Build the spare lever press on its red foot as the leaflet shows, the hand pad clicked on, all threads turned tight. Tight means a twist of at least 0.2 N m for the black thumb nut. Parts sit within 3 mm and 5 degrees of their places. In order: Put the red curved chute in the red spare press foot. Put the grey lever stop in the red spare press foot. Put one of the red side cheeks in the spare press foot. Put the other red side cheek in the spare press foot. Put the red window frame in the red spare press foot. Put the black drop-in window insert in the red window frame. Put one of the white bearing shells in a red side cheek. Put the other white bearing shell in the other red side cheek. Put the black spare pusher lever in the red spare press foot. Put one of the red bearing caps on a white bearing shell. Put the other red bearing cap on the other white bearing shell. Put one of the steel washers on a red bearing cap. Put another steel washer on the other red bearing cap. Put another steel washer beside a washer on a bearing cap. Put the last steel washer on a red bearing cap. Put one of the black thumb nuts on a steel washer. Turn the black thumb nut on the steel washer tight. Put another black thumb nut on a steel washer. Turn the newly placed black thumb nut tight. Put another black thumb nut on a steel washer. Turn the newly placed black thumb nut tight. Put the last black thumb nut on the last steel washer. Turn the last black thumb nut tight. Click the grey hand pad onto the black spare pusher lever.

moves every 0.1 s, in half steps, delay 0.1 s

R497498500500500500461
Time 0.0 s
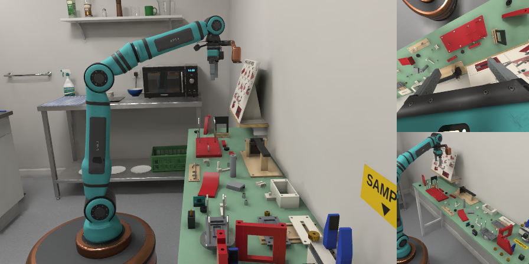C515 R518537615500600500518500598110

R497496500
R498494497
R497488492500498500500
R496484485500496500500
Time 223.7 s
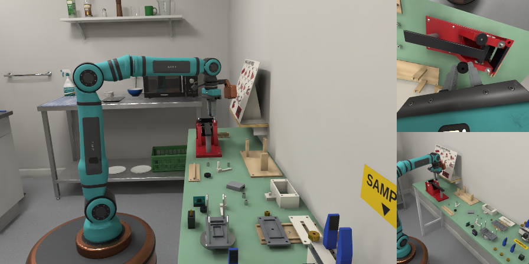C515 R515582623501600500442501582025

R503488508498400501500
R503488508500400500500
R503488508500400500500
R503488508500400500500
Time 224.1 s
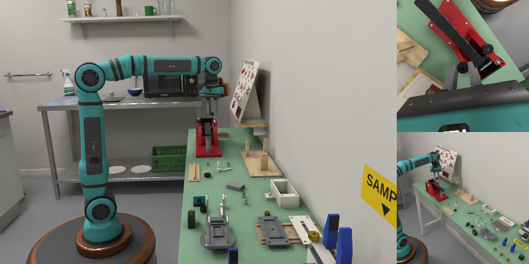C515 R516580624501600500408501540025

R502488506498400501500
R502488506498400501500
R500488507498400501500
R502488509498400501500
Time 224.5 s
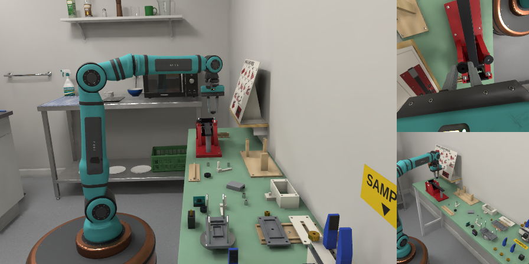C515 R517579626501600500401501486025

R502488509498400501500
R503488508500400500500
R502488506500398500500
R502488506500398500500
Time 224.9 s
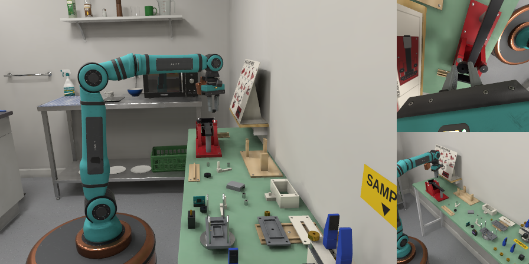C515 R517578627500600500418500442025

R503490508498400501500
R503492508498400501500
R503500508498404501500
R502508506500410500500
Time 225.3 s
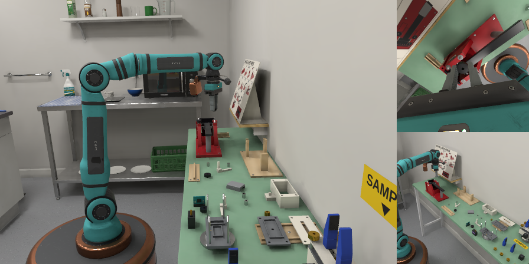C515 R518576628500600500461500408025

R501526504500424500500
R500540503500438500500
R500546503500458500500
R498544501500474500500
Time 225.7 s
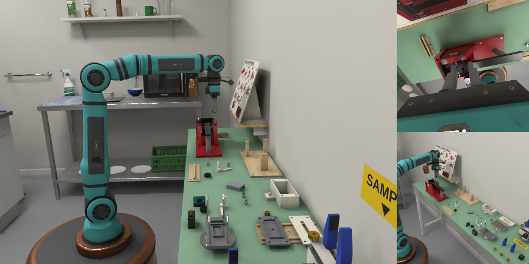C515 R519580629500600500504500400025

R499530498
R498520497
hold
hold
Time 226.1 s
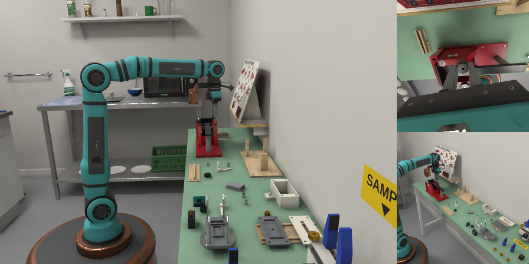C515 R519586630500600500516500401025

R497498500
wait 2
R499502498
R499508498
R499514498
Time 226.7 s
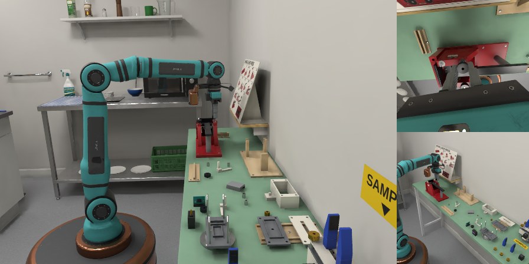C515 R519586630500600500516500401025

R499516498
R497514500
R497512500
R497508500
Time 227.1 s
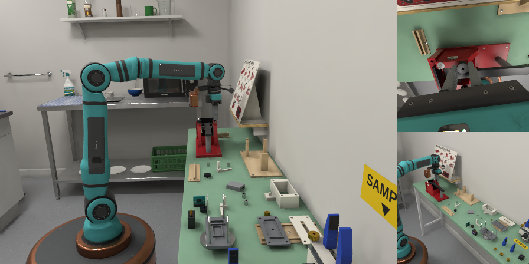C515 R519589630500600500516500401025

hold
hold
R499500498500542500500
R499500498500586500500
